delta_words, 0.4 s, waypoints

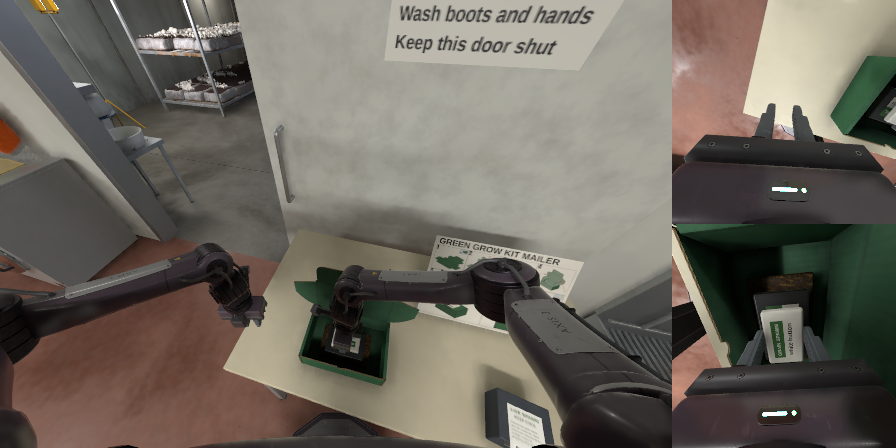R 29 746 240, 0 100 0, 24 0 97, 54. L -247 678 265, 0 100 0, 100 0 0, 24. Base. Head 0 45. Camera 819, 0 71 71, 100 0 0

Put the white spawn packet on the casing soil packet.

R down 14 tipaway 0 open 16 L right 1 tipaway 0 B500500500 E500500
